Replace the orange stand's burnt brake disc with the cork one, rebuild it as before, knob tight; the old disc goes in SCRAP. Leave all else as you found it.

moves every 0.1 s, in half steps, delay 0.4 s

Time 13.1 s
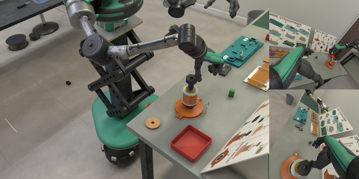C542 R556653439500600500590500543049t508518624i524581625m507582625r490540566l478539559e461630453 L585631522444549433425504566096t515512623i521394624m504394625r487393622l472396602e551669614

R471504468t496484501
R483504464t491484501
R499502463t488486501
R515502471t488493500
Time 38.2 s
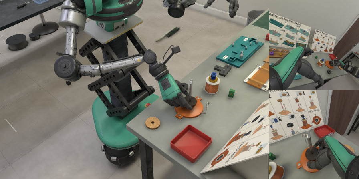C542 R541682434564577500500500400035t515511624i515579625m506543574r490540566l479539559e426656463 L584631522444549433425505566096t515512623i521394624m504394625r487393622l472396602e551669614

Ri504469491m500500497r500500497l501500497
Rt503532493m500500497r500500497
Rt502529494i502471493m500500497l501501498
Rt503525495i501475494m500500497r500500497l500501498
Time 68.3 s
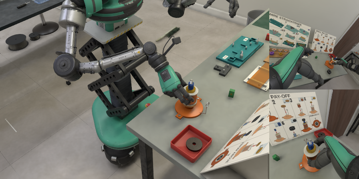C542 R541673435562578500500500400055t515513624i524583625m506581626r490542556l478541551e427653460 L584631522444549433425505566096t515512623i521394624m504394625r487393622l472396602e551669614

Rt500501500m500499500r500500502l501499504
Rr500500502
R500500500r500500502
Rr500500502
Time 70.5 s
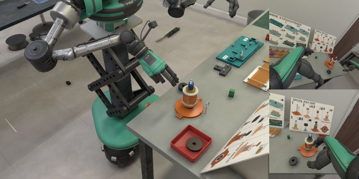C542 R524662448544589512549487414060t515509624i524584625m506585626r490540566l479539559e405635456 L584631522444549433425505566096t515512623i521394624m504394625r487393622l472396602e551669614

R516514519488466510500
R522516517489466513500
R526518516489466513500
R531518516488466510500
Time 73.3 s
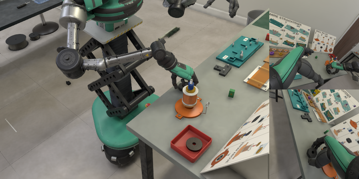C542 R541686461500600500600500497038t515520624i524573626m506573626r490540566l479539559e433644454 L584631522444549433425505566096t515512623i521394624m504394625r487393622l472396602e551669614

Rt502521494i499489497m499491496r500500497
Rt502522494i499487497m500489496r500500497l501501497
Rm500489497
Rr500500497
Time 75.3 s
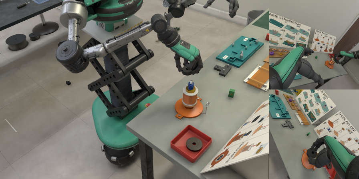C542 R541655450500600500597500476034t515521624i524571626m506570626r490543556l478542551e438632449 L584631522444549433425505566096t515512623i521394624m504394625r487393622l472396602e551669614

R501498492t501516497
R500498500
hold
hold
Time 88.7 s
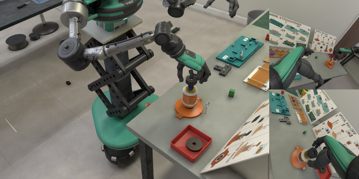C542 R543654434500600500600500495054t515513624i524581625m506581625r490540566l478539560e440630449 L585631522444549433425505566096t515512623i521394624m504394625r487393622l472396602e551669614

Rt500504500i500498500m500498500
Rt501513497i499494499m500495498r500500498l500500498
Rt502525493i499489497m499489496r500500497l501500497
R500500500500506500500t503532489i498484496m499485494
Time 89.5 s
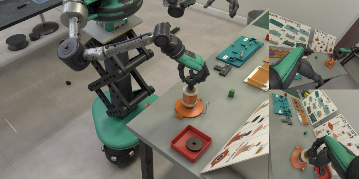C542 R542654434500600500600500497035t515523624i524573625m506573625r490540564l479539558e440630449 L584631522444549433425505566096t515512623i521394624m504394625r487393622l472396602e551669614

R501500498500598500500t505530490l500500498
R501500498500598500500t506527491i497486496m499485495r500501497l500501498
R499500497500598500500t507525492i497488497m499487496l500501498e574496514
R499498497499592502500t509523494i497489498m499488497
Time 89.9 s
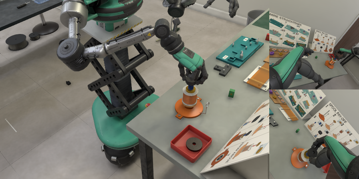C542 R543654435500600500588500453033t513524624i524572625m506572625r490540561l479540555e440630449 L584631522444549433425505566096t515512623i521394624m504394625r487393622l472396602e551669614

R497498497499560502500t511522495i498490498m499489497r500501499
Rt513521495i498491498m499490497l500501499
Rt515519495i498492498m499492497
Rt515518496i498493498m500493498r499501499
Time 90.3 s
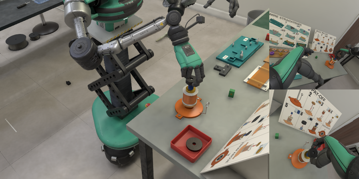C542 R543654435501600501536500407033t509524624i525571625m506572625r490541558l478541552e452631451 L585631522444549433425505566096t515512623i521394624m504394625r487393622l472396602e551669614

Rt511513498i498495499m500495499
Rt503504500i499498500m500499500r500501500
Rt498500500i500499500m500501500r501499501
Rt499499500i500501500m500502500
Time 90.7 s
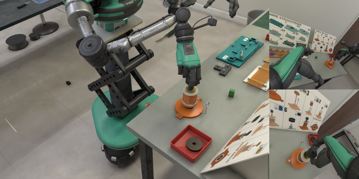C542 R542654434500600500511500401033t509523624i525570625m506571625r490541557l478542551e458631452 L584631522444549433425505566096t515512623i521394624m504394625r487393622l472396602e551669614

Rt500499500i500502500m500503500
Rt501498500i500503500m500503500
Rt502494500i500505500m500506500r500500501l500499501
Rt505491500i500507500m500508500r499500503l501498503
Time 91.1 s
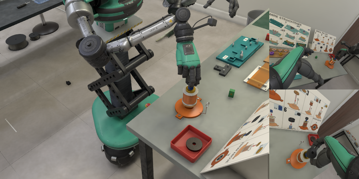C542 R542654434500600500511500401035t508521624i525571625m506571625r491542557l478542551e458631452 L584631522444549433425505566096t515512623i521394624m504394625r487393622l472396602e551669614

Rt505494500i499506500m500506500r499499503l501498506
Rt504497500r499501505
Rt503500500r500500505
Rr500500504l500500502
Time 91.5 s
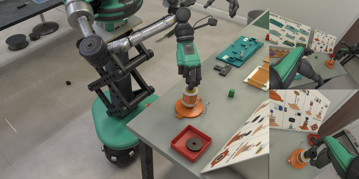C542 R543654434500600500511500401044t509517624i525576625m506576625r491541558l478541552e458631452 L584631522444549433425505566096t515512623i521394624m504394625r487393622l472396602e551669614

R500496500t501498500i500502500m500502500r500499503l500500502
R500480500t501492500i500508500m500508500
R499462502501500498500t500498500i500503500m500502500
R489452507501502492500t500494500i500506500m500506500
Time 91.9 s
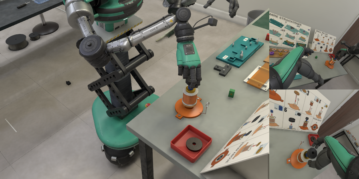C542 R543654434500600500511500401053t514513624i524580625m506581625r490541564l479540557e458631452 L584631522444549433425505566096t515512623i521394624m504394625r487393622l472396602e551669614

R477450515501502485500t500495500i500505500m500505500
R465458521502502477500
R456466526502504471500
R452470531504504467500e434514488
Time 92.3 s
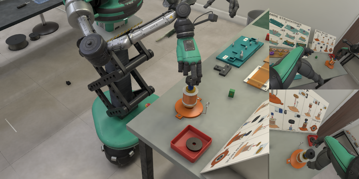C542 R543649435501600501511500401062t515508624i524585625m506585625r490540566l479540559e459629452 L584631522444549433425505566096t515512623i521394624m504394625r487393622l472396602e551669614

R451468533504504467500
R451468533505504468500
R452470531506504466500
R455474530505504468500
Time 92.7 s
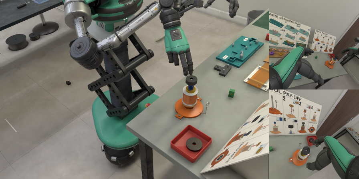C542 R537641439516599501509499400072t515504624i524590626m506590625r490540566l479540559e451631450 L584631522444549433425505566096t515512623i521394624m504394625r487393622l472396602e551669614

R458476527505502470500
R466480522503502475500
R475484516502502484500
R488492508
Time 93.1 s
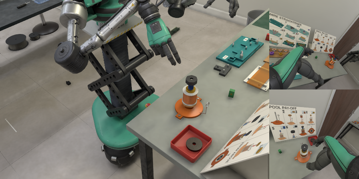C542 R528634446541591502506499400072t515503624i524591626m506590625r490540566l479540559e436634449 L584631522444549433425505566096t515512623i521394624m504394625r487393622l472396602e551669614

R497498503501500498500
hold
hold
hold
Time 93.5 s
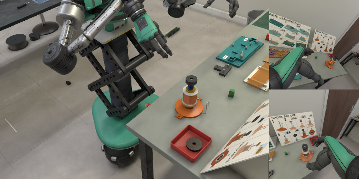C542 R520629451557582502503500400072t515503624i524591626m506590625r490540566l479540559e425635451 L584631522444549433425505566096t515512623i521394624m504394625r487393622l472396602e551669614

hold
hold
hold
hold
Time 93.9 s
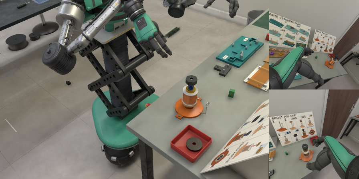C542 R521629451557582502503500400072t515503624i524591626m506590625r490540566l479540559e424635451 L584631522444549433425505566096t515512623i521394624m504394625r487393622l472396602e551669614

hold
hold
hold
hold
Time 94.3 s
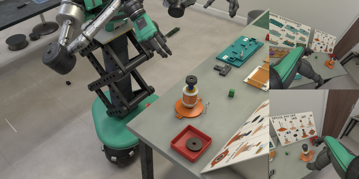C542 R520629451557582502503500400072t515503624i524591626m506590625r490540566l479540559e424635451 L584631522444549433425505566096t515512623i521394624m504394625r487393622l472396602e551669614

hold
hold
hold
hold
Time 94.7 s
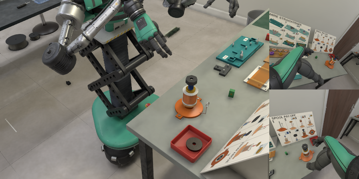C542 R520629451557582502503500400072t515503624i524591626m506590625r490540566l479540559e424635451 L584631522444549433425505566096t515512623i521394624m504394625r487393622l472396602e551669614

done
